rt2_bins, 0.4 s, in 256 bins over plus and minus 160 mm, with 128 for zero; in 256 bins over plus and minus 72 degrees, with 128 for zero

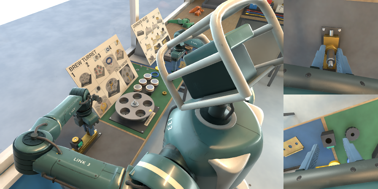R 441 -593 72, 0 0 -100, -10 100 0, 58. L 495 91 60, 0 0 -100, -100 0 0, 26. Base. Camera -30 390 761, 46 -60 -66, -79 -61 0

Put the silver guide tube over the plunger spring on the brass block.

0 128 128 128 128 128 128 121 128 128 122 128 128 128 214 128 128 128
